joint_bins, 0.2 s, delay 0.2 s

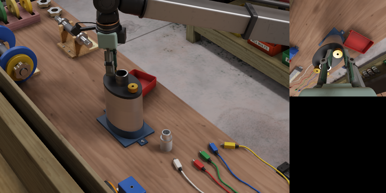R joints 30 106 278 278 0 -106 -167, 898 -487 196, 0 0 -100, -67 -74 0, 33. Torso joints 598. Camera 1491 504 1011, -45 -63 -63, -80 60 -2

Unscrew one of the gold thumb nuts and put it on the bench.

128 128 128 128 128 128 128 110 128
